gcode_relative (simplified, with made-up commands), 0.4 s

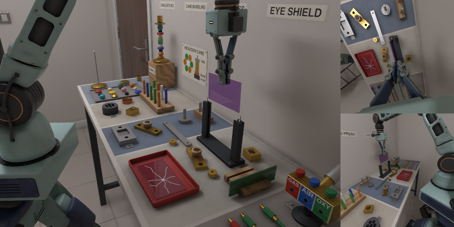R 564 125 247, 2 -5 -100, 91 42 0, 3. Base. Camera 399 -592 461, 1 91 -41, 100 -2 -1

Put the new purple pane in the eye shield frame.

G91 G1 X-0.4 Y-0.4 Z-9.1 A0.0 B0.0 C0.0 S0.0
